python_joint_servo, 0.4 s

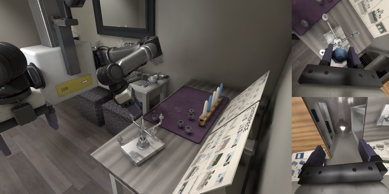R joints 110 57 -87 98 -76 108 -136, 500 -340 332, 0 0 -100, 0 100 0, 94. L joints 106 11 -98 99 -100 101 125, 522 12 230, 38 32 -87, 64 -77 0, 40. Torso joints 357. Base. Camera 905 -400 593, -55 68 -48, 79 62 -2
right.servo_j([1.927, 0.989, -1.523, 1.706, -1.320, 1.883, -2.380])
right.gripper.move(0.094)
left.servo_j([1.843, 0.196, -1.708, 1.725, -1.743, 1.757, 2.180])
left.gripper.move(0.040)
torso.move(0.357)
base.move(0.000, 0.000, 0.000)

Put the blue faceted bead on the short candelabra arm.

left.servo_j([1.840, 0.219, -1.715, 1.703, -1.758, 1.743, 2.137])
left.gripper.move(0.030)
